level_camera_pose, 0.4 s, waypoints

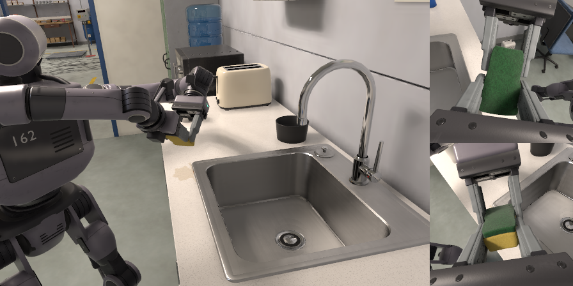R -123 332 809, 26 64 72, 94 1 -35, 47. L -112 347 840, -27 57 -77, -94 0 34, 55. Camera 1426, -2 41 91, 100 5 0
R469583452526564572594501465047 L472587460473557423406500534055

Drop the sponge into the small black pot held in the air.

R469583452526564572594501465045 L472587460473557423406500534051
